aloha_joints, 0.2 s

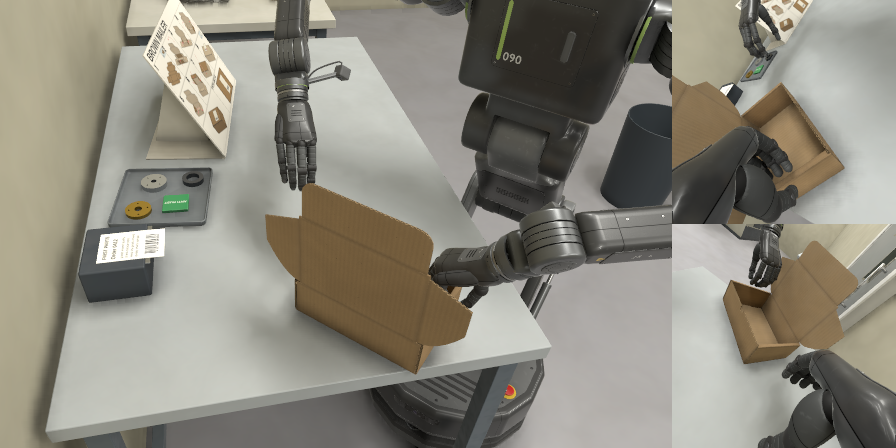R joints 29 89 -51 122 89 -30 -17, 362 -308 937, 8 8 -99, 72 68 11, 78, tips 15 0 125, 21 93 125, 4 94 125, -13 94 121, -28 95 107. L joints 69 35 -81 87 98 -57 -46, 464 68 904, 0 1 -100, -2 100 1, 17, tips 15 -32 123, 21 -63 125, 4 -65 124, -12 -66 121, -27 -68 109. Torso joints 350. Base. Camera 1062 210 1551, -64 -40 -65, -56 83 4
[1.204, 0.613, -1.418, 1.520, 1.714, -1.001, -0.806, 0.18, 0.015, -0.032, 0.123, 0.021, -0.063, 0.125, 0.004, -0.065, 0.124, -0.012, -0.066, 0.121, -0.027, -0.068, 0.109, 0.515, 1.553, -0.890, 2.128, 1.556, -0.516, -0.291, 0.82, 0.015, 0.000, 0.125, 0.021, 0.093, 0.125, 0.004, 0.094, 0.125, -0.013, 0.094, 0.121, -0.028, 0.095, 0.107, 0.350, 0.000, 0.000, 0.000]

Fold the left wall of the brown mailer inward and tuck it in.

[1.202, 0.617, -1.415, 1.519, 1.719, -1.002, -0.813, 0.12, 0.015, -0.032, 0.124, 0.021, -0.064, 0.125, 0.004, -0.065, 0.125, -0.012, -0.066, 0.121, -0.027, -0.067, 0.109, 0.514, 1.554, -0.890, 2.128, 1.556, -0.516, -0.291, 0.81, 0.015, 0.000, 0.125, 0.021, 0.093, 0.125, 0.004, 0.094, 0.125, -0.013, 0.095, 0.122, -0.028, 0.095, 0.107, 0.350, 0.000, 0.000, 0.000]
